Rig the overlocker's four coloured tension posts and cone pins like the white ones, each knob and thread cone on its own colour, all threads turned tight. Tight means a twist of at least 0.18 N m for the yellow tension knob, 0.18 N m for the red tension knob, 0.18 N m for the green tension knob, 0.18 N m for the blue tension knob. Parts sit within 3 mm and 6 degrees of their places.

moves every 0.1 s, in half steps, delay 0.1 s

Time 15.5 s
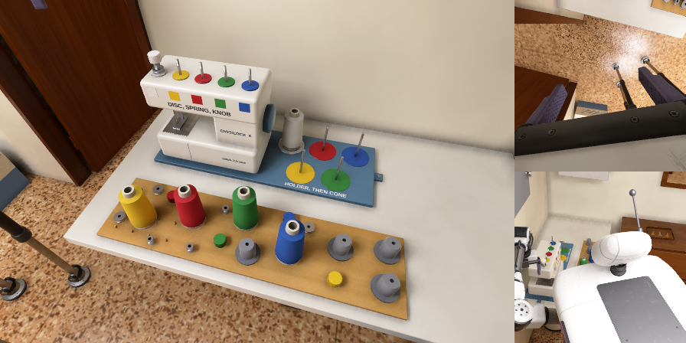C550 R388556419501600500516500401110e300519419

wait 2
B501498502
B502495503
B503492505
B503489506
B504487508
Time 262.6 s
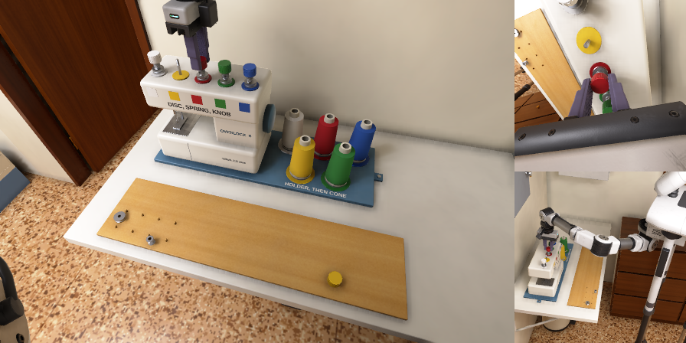C550 R466581391500600500545500589024e401525329

R500500500500624500500e498516504
R500500502500624500500
R500500502500624500500e498518504
R500500502500624500500e498518504
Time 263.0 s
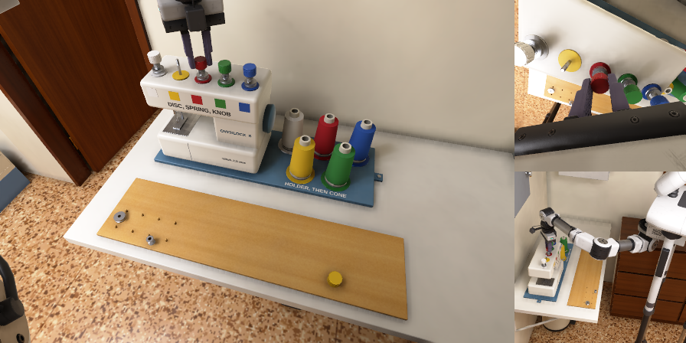C550 R466581391500600500599500513024e400530330

R500500502500624500500e498514502
R500500502500624500500
R500500502500624500500e500516504
R500500502500624500500e502508504
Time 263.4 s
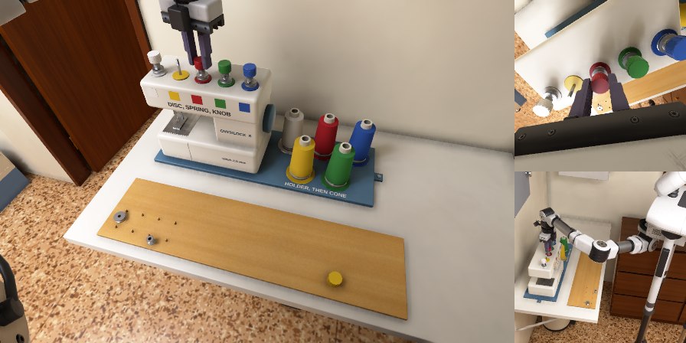C550 R466581391500600500582500442024e400533331

R500500502500624500500
R500500502500624500500e502512504
R500500502500624500500
R500500500500624500500e500508502
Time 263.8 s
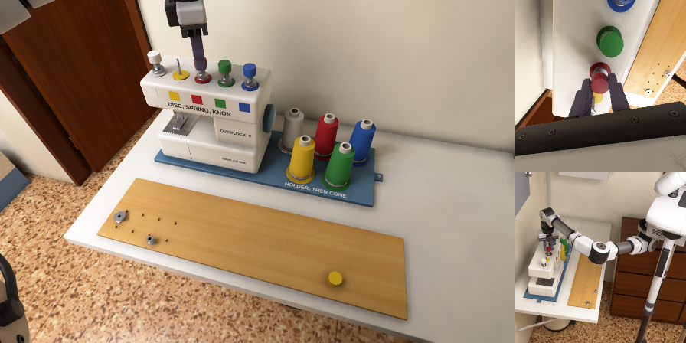C550 R466581391500600500499500400024e400536331

R500500500500624500500
R500500500500624500500e502508504
R500500500500624500500
R500500500500624500500e502504502
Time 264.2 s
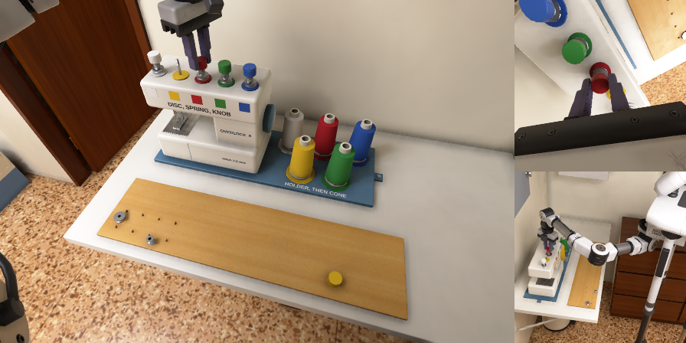C550 R466581391500600500431500428024e400538332

R500500500500624500500
R500500500500624500500e502504502
R500500500500616500510
R500500500500578500500
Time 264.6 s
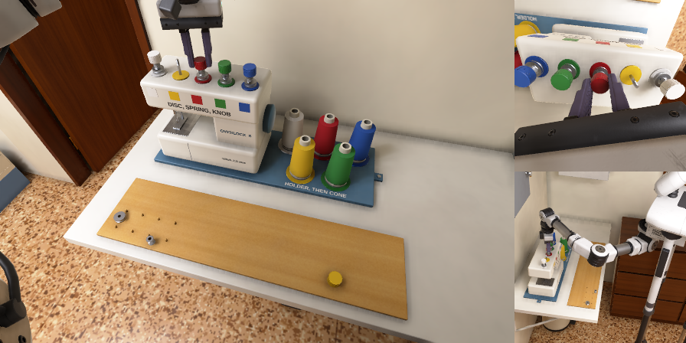C550 R466581391500600500400500505024e400540332

R500500500500534500500
hold
hold
R500500500
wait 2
R500500500500454500500e500492500
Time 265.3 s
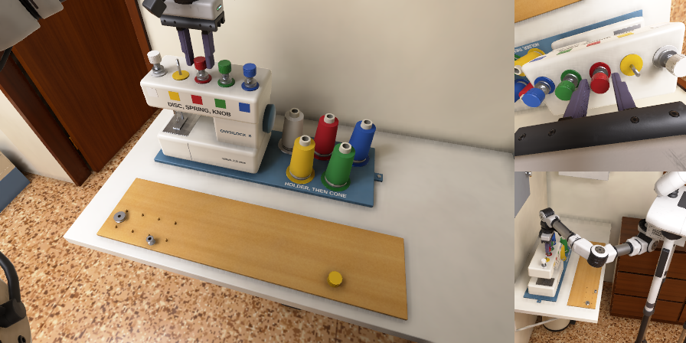C550 R466581391500600500404500529034e400541332

R500500500500406500500
R500500500500378500500e500486498
R500500500500376500500
R500498500500376500500
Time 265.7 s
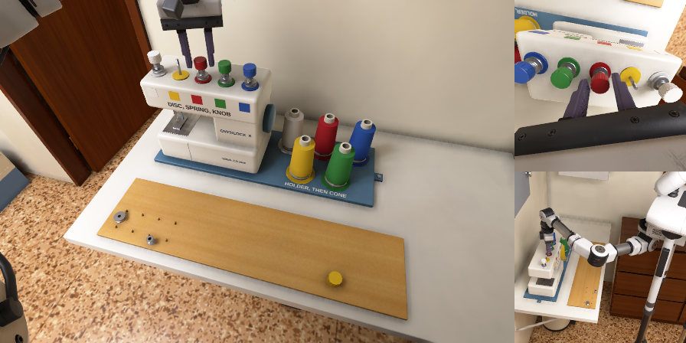C550 R466581391500600500405500468034e400539332

R500500500500376500500e500488498
R500502500500376500500
R500500500500376500500
R500500500500376500500e500490498
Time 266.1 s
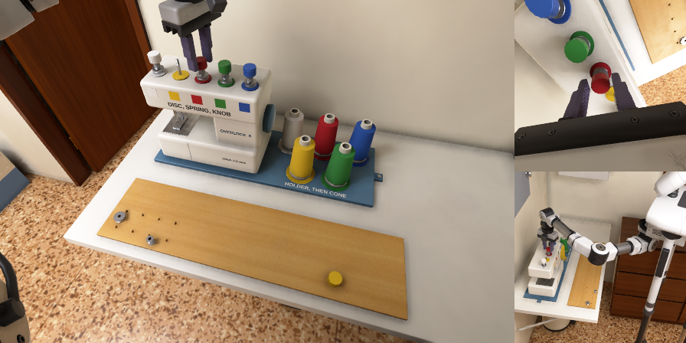C550 R466581391500600500453500412034e400537332

R500500500500376500500
R500498500500376500500e500484496
R500500500500376500500
R500500500500376500500e500484496
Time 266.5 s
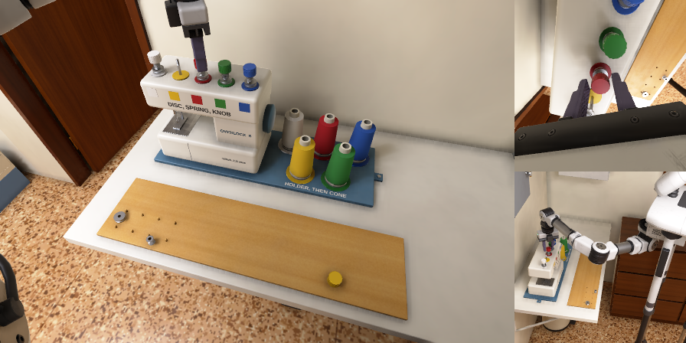C550 R467581391500600500536500407034e400535331

R500500500500376500500
R500500500500376500500e500484496
R500500500500376500500
R500500500500376500500e499480494
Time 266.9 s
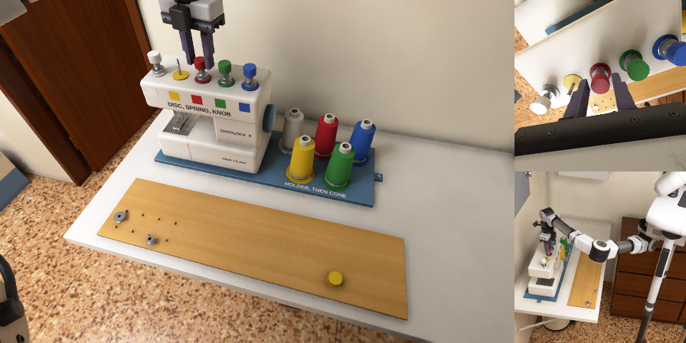C550 R466581391500600500594500467034e400532331

R500500500500376500500
R500500500500376500500e499478492
R500500500500376500500
R500500500500376500500e501478494
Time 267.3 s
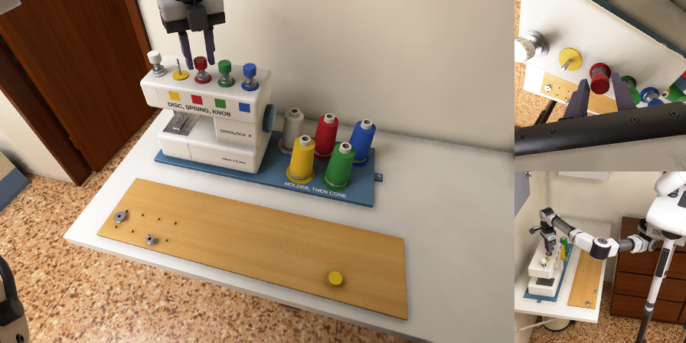C550 R466581391500600500587500550034e401529330

R500500500500376500500
R500498500502378500500e501476492
R500500500502384500465
R500500500500422500500
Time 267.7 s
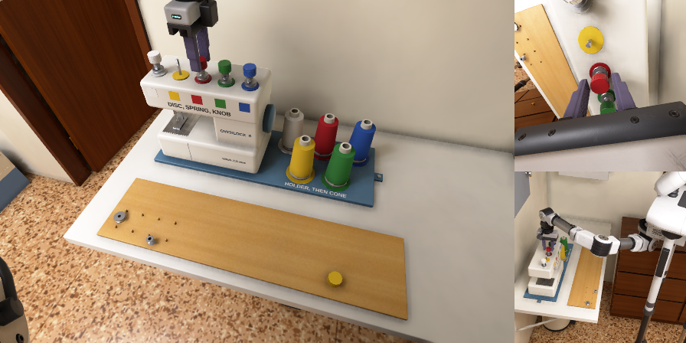C550 R466581391500600500519500598034e401525329

R500500500500466500500
R500500500
hold
R500500500500500500500
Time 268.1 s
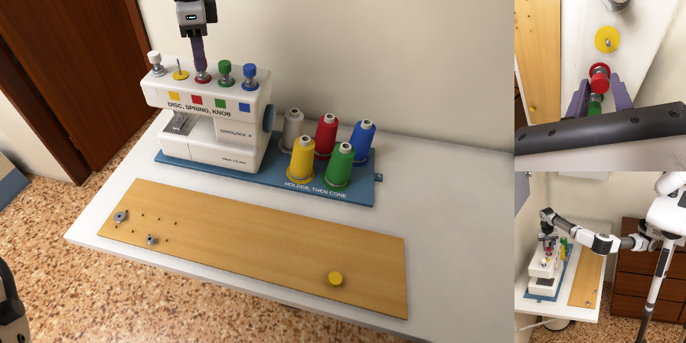C550 R466581391500600500485500599025e401523329

hold
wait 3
R500500500500546500500e498504500
R500500500500592500500
R500500500500618500500e494522505
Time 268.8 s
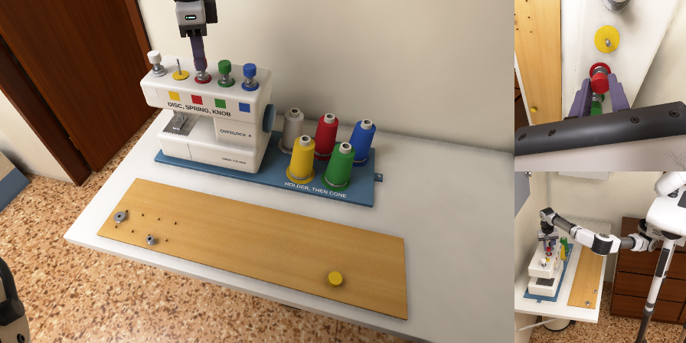C550 R466581391500600500494500600025e401523329

R500500500500620500500e496518504
R500500500500620500500
R500500500500620500500e499520506
R500500500498620500500
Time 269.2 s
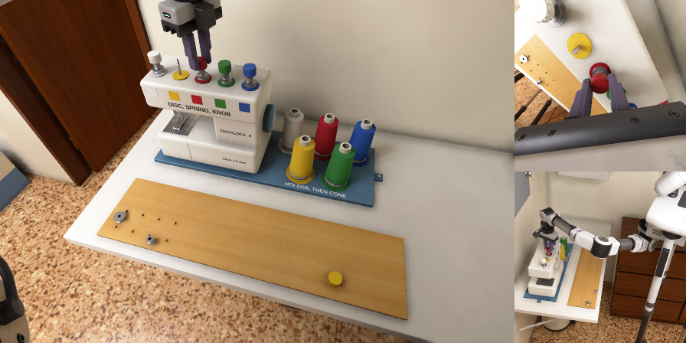C550 R466581391500600500576500565025e400529330

R500500500498620500500e500514504
R500500502500620500500
R500500502500620500500e500514504
R500500502500620500500
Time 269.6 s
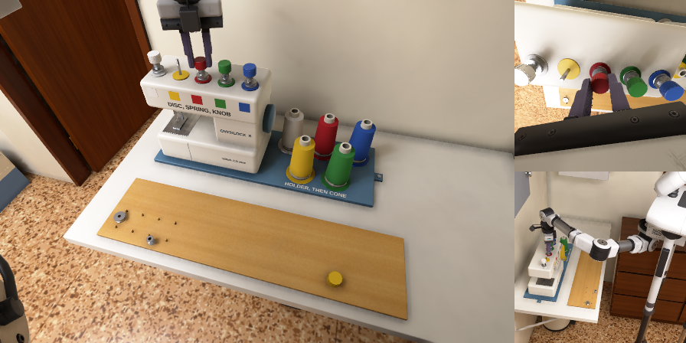C550 R466581391500600500599500487025e400532331

R500500502500620500500e500510502
R500500502500620500500
R500500502500620500500e500510502
R500500502500620500500
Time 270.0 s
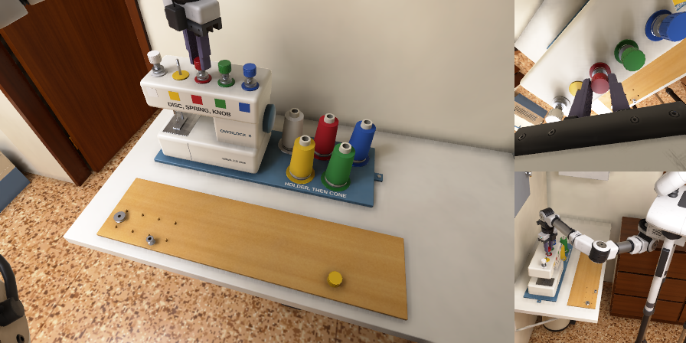C550 R466581391500600500557500418025e400535331

R500500502500620500500e500508502
R500500500500620500500
R500500500500620500500e500508502
R500500500500620500500
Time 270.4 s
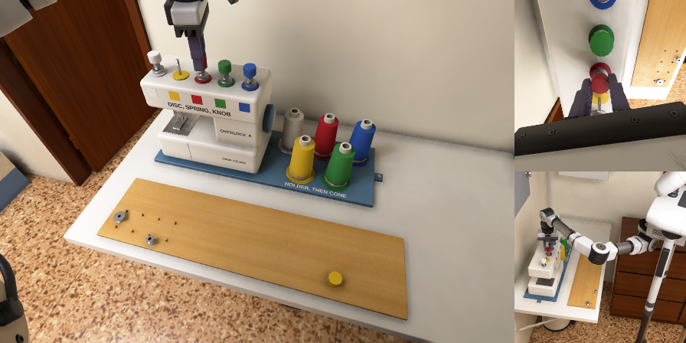C550 R466581391500600500488500401025e400537332

R500500500500620500500e502504502
R500500500500612500500
R500500500500602500500
R500500500500592500500e502508504
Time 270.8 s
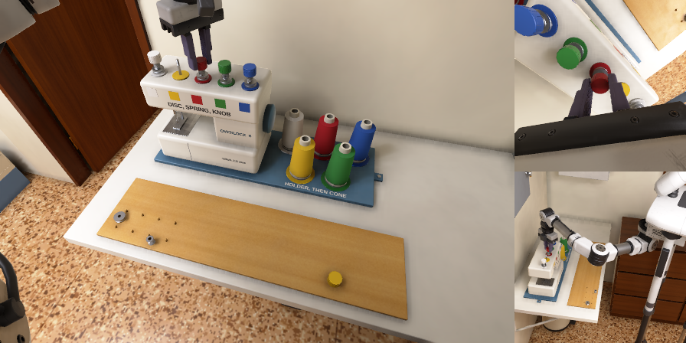C550 R466581391500600500420500440025e400538332

R500500500500582500500
R500500500500574500500
R500500500500566500500e500500500
R500500500500554500500
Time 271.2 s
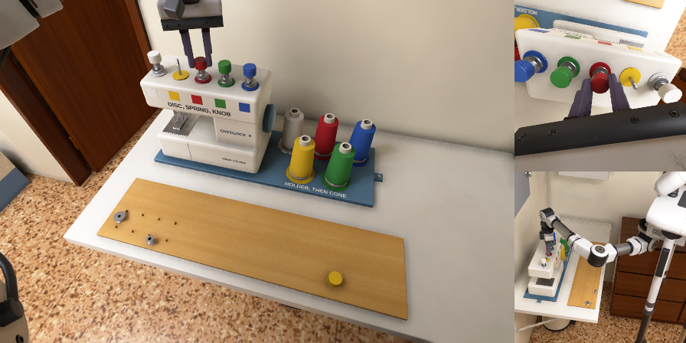C550 R466581391500600500400500499025e400540332

R500500498500542500500
R500500500500526500500
hold
hold
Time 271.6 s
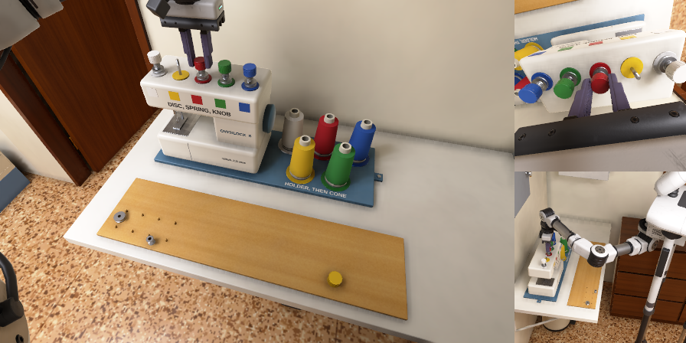C550 R466581391500600500402500522025e400540332

R500500500
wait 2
R500500500500514500500
R500500500500526500500
R500500500500524500500
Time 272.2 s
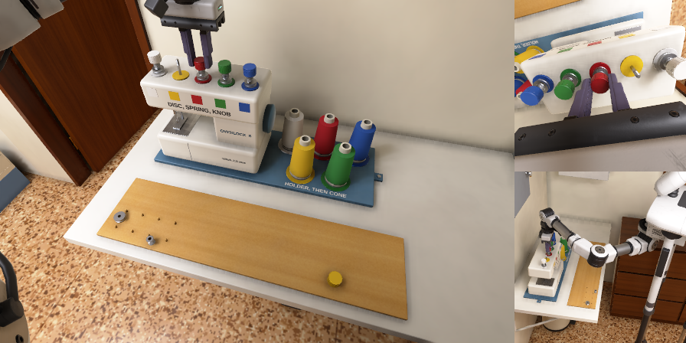C550 R466581391500600500404500528025e400541332

hold
hold
hold
R500500500500502500511
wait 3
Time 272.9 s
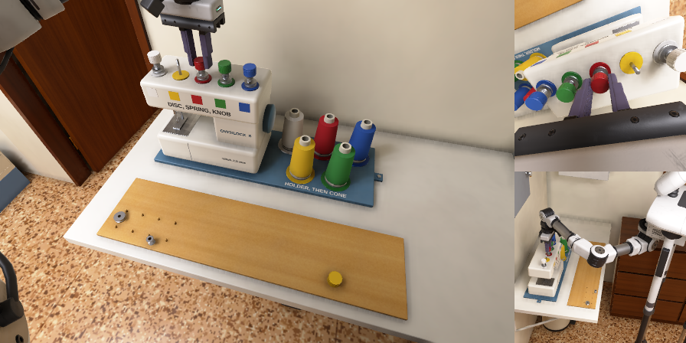C550 R467581391500600500406500535025e400541333

hold
hold
R500488500
R500470498e504470498
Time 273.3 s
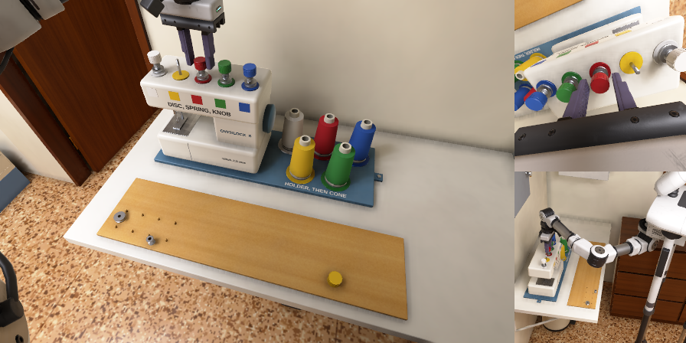C550 R466581391500600500407500536036e400541333

R493458491500498500500e495450488
R477460476500496500500e478452478
R459482458500494500500e452476467
R444512442500492500500e431502455
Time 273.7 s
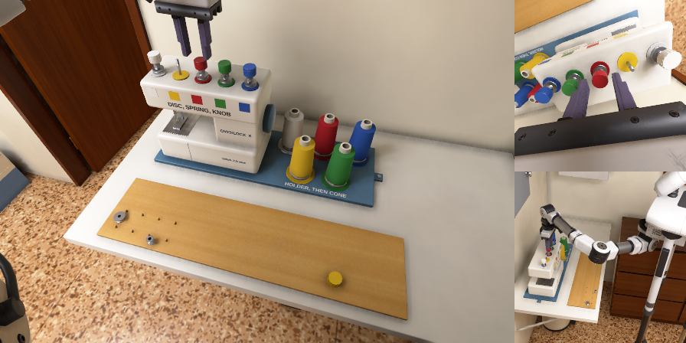C550 R465574389500600500406500535036e399534330

R436538430500490500500e420520446
R434552427498488500500e419532442
R434558429498488500500e425534440
R435564432498490500500e429536435
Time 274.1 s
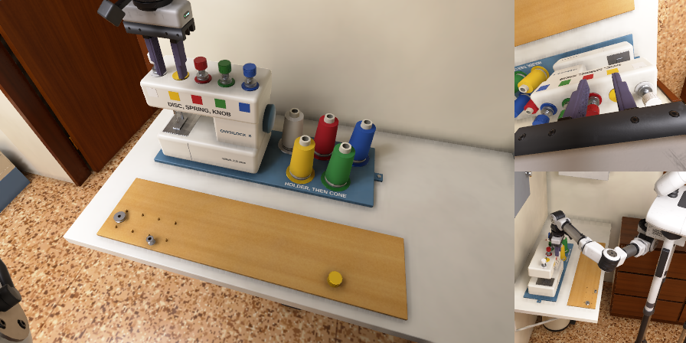C550 R453579376500600500404500528036e384536320

R437568434500490500500e435538432
R439570436500490500500e440536430
R441572436498490500500
R443574438498488500500
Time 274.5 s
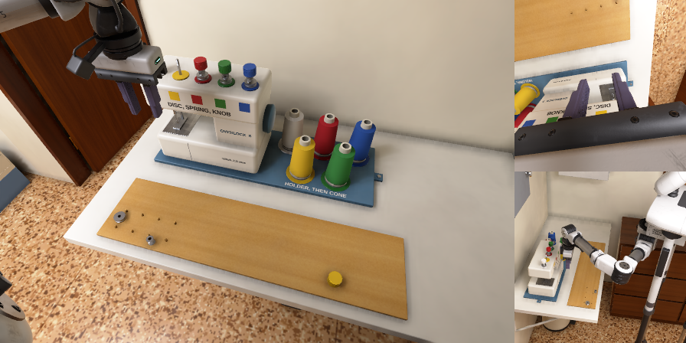C550 R440593363500600501402500521036e370544306

R445576439498488500500
R445580439500490500500
R446582443500490500500e465538419
R448584445500490502500e472534423
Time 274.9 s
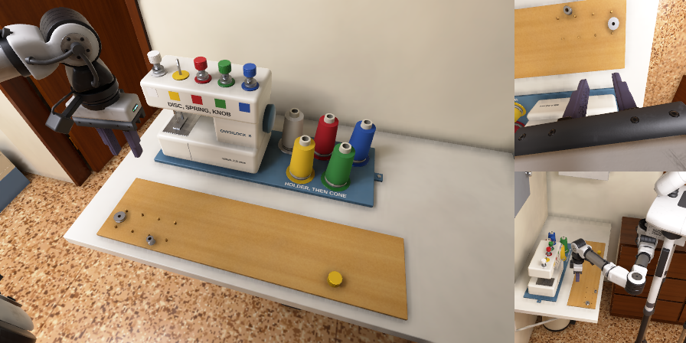C550 R429608350500600500401500514036e361553291

R453586451498488502500e476532428
R459590454498488500500
R468582465500490500500
R480568478500494500500
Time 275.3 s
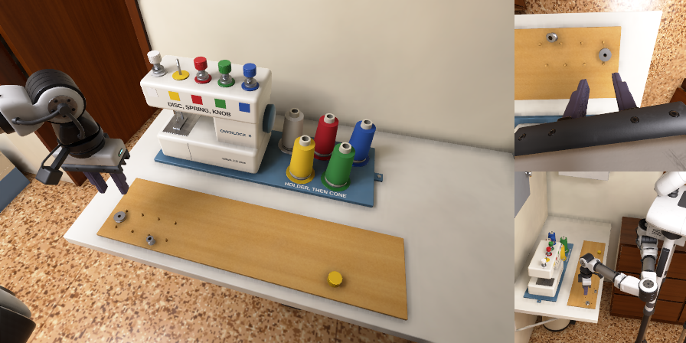C550 R420626340500600500400500506036e356561276

R491548491500496500500
R498530498
R500516500
hold
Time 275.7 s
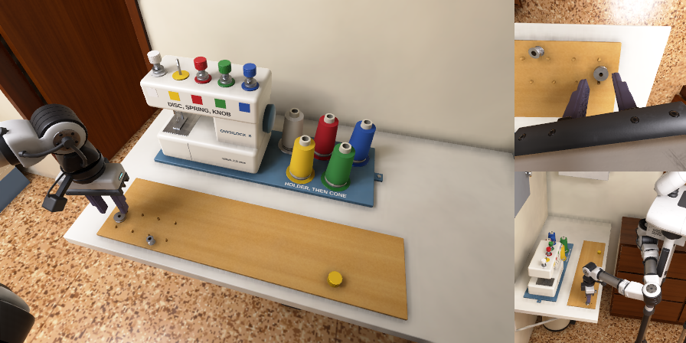C550 R417637337500600500400500502036e356566271

hold
hold
R498512502
R496526502
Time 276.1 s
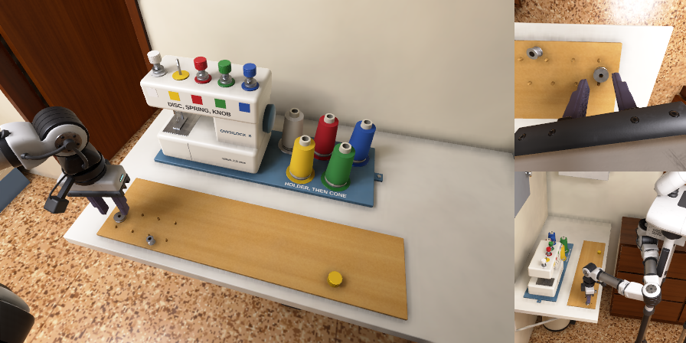C550 R417638337500600500400500503036e356567272

R498536502
R500534502500500500497
R500524500
R500512500
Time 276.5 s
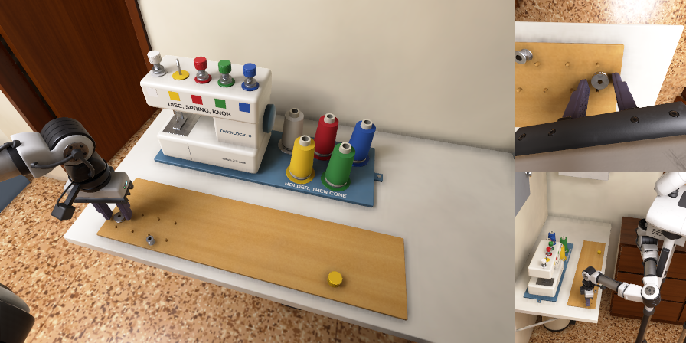C550 R417644338500600500400500503036e356569272

R500504500500500500497
R500502500500500500497
R500500500500500500497
R500500500500500500497
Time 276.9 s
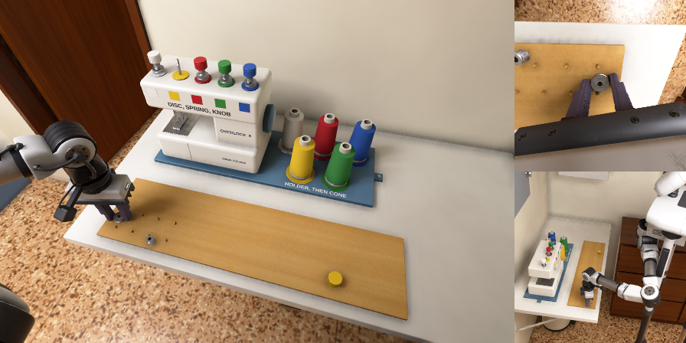C550 R417645338500600500400500503028e357570272

R500500500500500500497
R500500500500500500497
R500500500500500500497
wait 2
R500476500500500500497
R502450502500498500500
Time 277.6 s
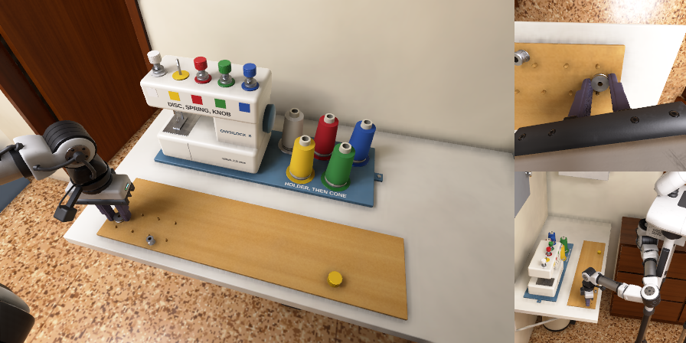C550 R417645338500600500400500503025e357570272

R507420511500492500500
R515402525500486500500
R524394538500478500500
R533396547500470500500
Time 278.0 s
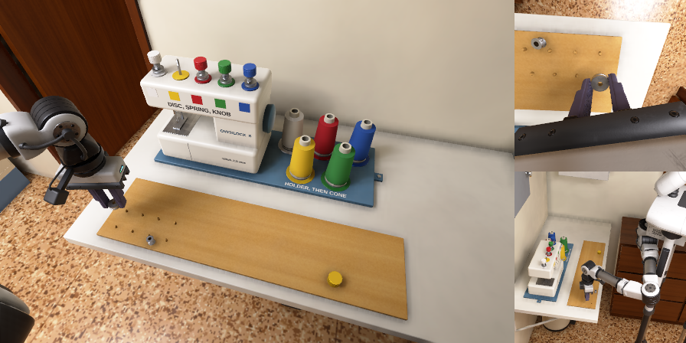C550 R418631340500600500400500498025e356564274

R538400554500466500500
R541404562500464500500e526450580
R543410566500464500500
R546414570500466500500
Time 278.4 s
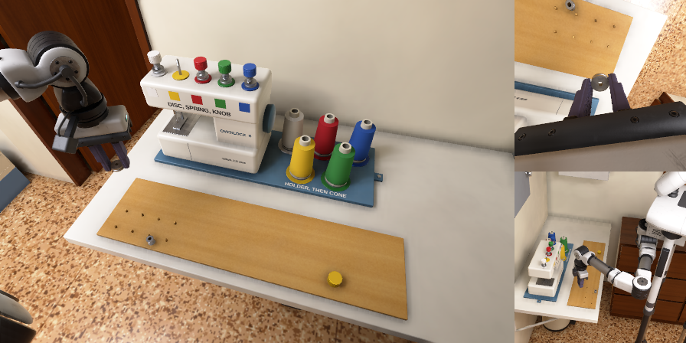C550 R426608352500600500404500472025e361553292

R548416571500466500500
R548420575502466500500e550452577
R548422577502464500500e556448575
R551426579502466500500e560452570
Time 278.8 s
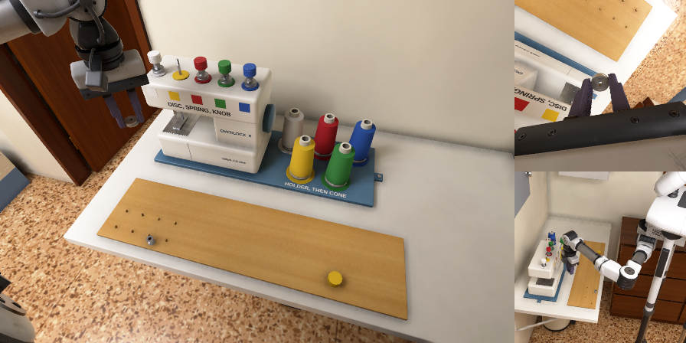C550 R434593365500600500412500453025e368546304

R553430581500466500500e568454569
R555434583500466500500e573458567
R555440585502464500500e579460564
R553452579502466500500e578466556
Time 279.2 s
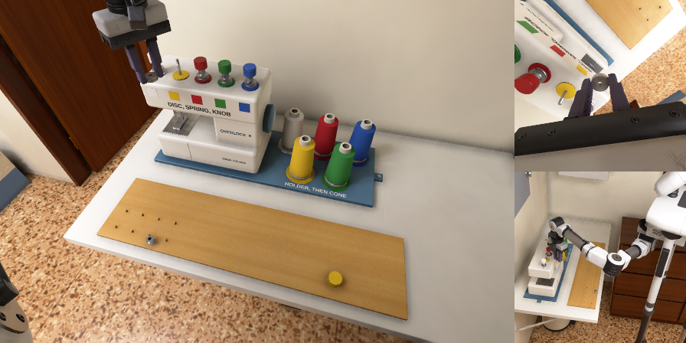C550 R444579381500600499426500433025e382537318

R541476564502472500500
R527498543502480500500
R510514523
R503518508500496500500
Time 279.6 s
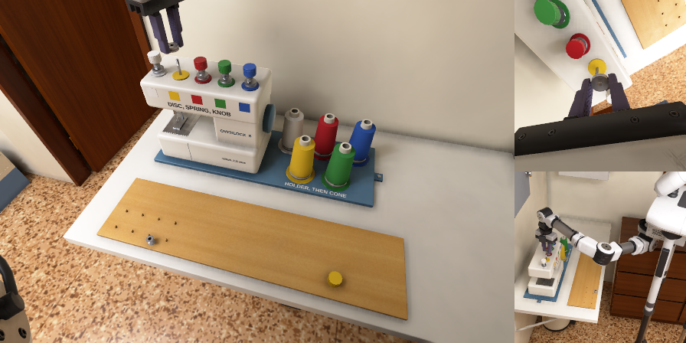C550 R453573394500600500441500419025e395532328

hold
hold
hold
R498512500
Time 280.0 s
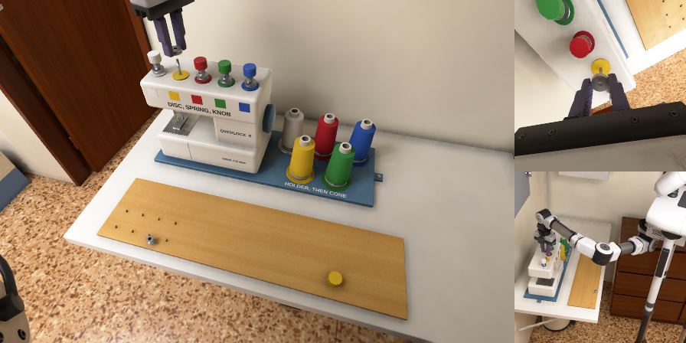C550 R454575395500600499442500418025e395534328

R498522498
R498526498
R498520500
R498524500
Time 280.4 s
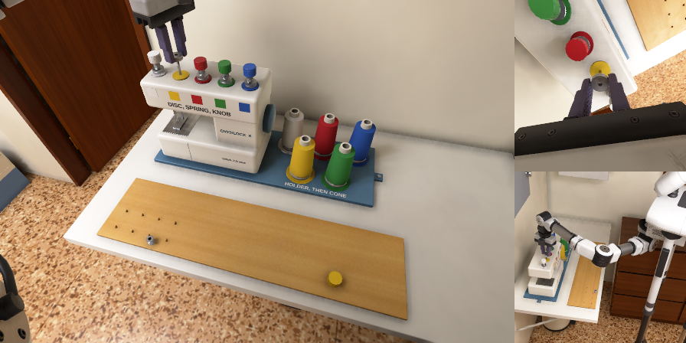C550 R453579395500600500442500418025e395536328

R500530500e496506498
R500534500e494508497
R500532500
R500526500
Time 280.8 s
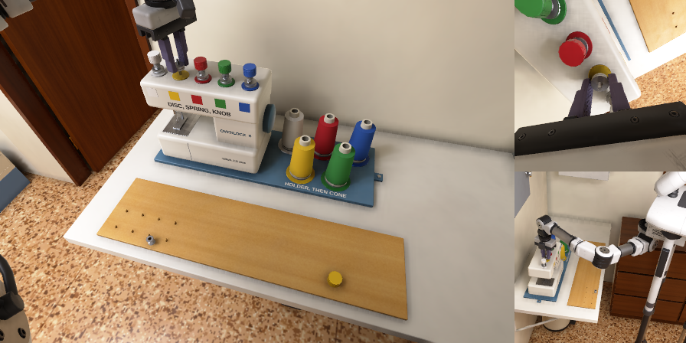C550 R453585395500600500442500418025e394537328

R500518500
R500508500
hold
R500502500
hold
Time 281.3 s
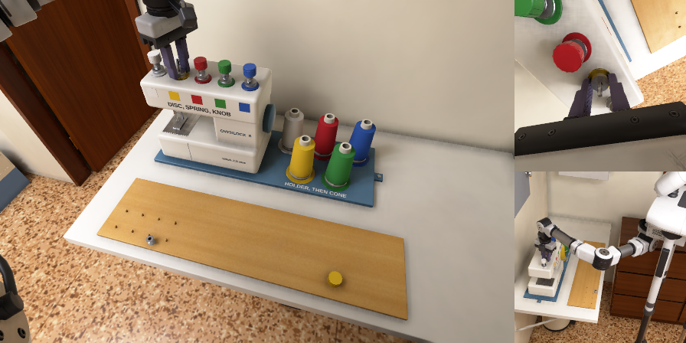C550 R453588395500600500442500418025e393540328

hold
R500502500500500500511
hold
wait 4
R500488500
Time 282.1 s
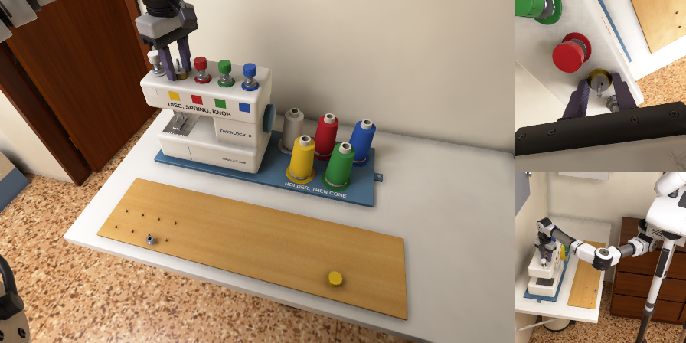C550 R453588395500600500442500418036e393540328

R500466500
R500440500
R500422498e510460499
R498430480e497462490
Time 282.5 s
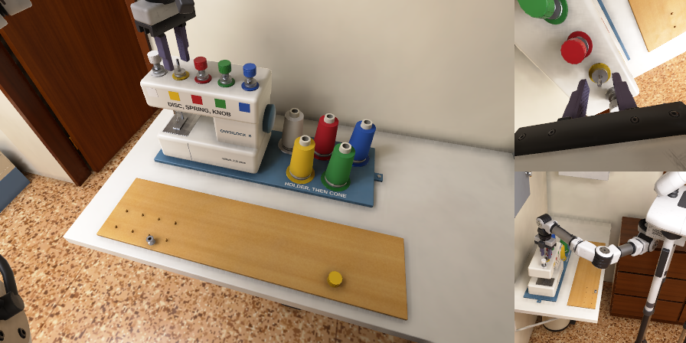C550 R453578395500600500442500418036e394535328

R493460456500502500500e476478478
R484502429500504500500e450498463
R481534412500506500500
R480556402500508500500
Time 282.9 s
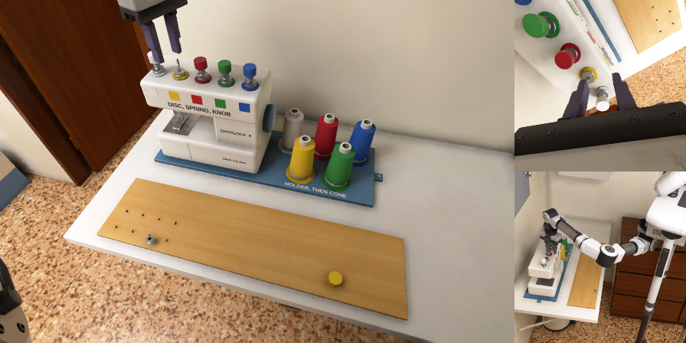C550 R451574385500600500441500419036e390532324

R480568402498508500500
R480574404498508500497e442538448
R480576406498508500500e448534447
R480578408498508500500e452538447
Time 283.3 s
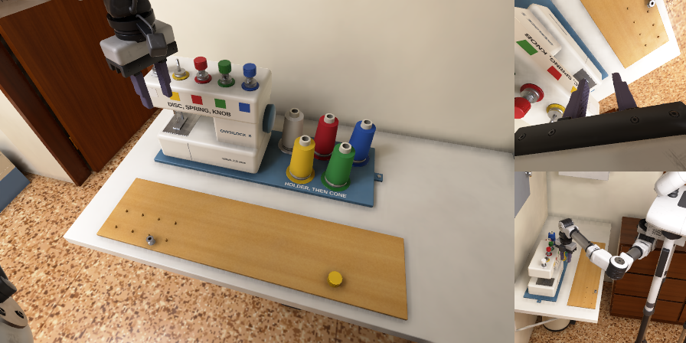C550 R447588365500600500436500423036e376540314

R481580412498508500497e456540446
R483582411498508500500
R483582413500508500496
R483582415500508500500
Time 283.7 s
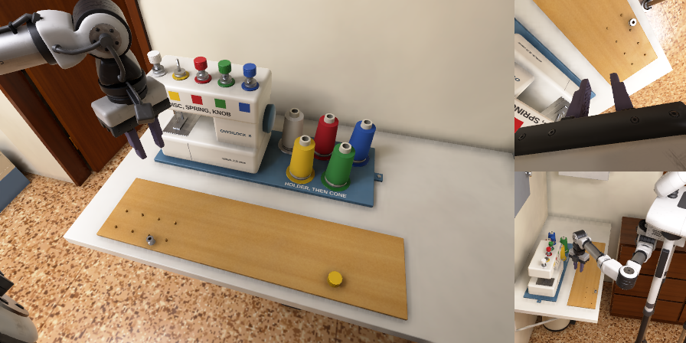C550 R444604347500600500432500427026e367548302

R483584417500508500500
R483586419498508500500e474540442
R484590423498508500500e476534442
R485584435498508500500e483534450
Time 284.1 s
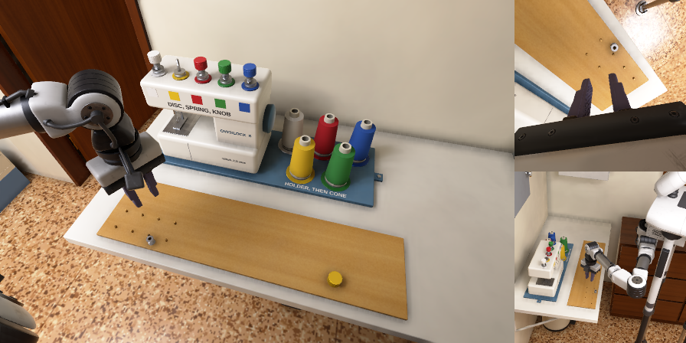C550 R441621331500600500428500430026e361557291

R491572453500506500500e490530465
R495550474500504500500e496522480
R497532488
R500516498
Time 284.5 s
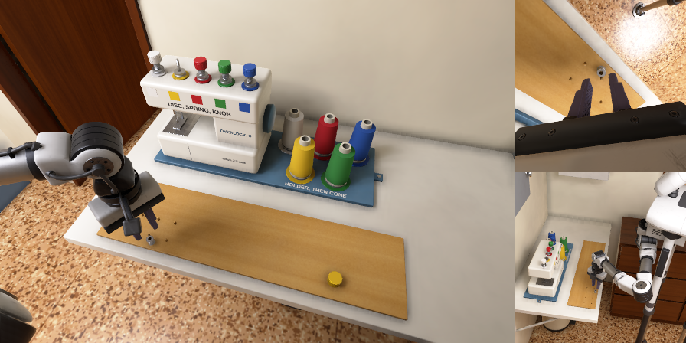C550 R439634322500600500425500433026e358563283

R500508500
hold
hold
hold
R498514502
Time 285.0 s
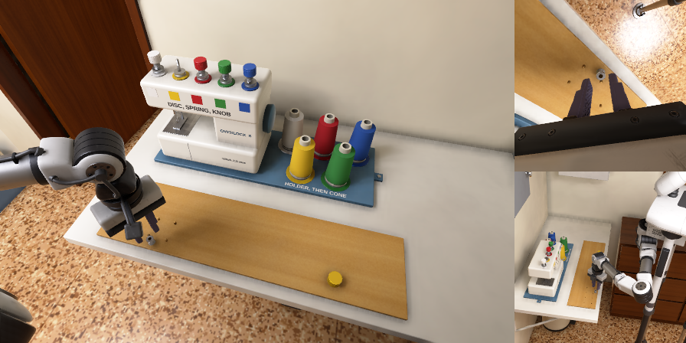C550 R439636322500600500425500433026e358564283

R496530502
R496540502
R498538500500500500497
R500526500
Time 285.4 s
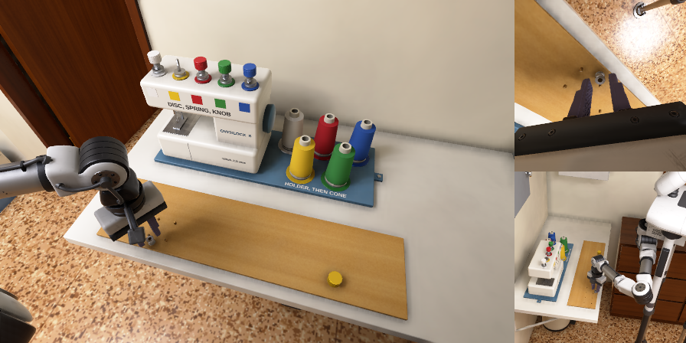C550 R438641322500600500425500433026e359566282

R500512500
R500504500
R500502500500500500497
R500500500
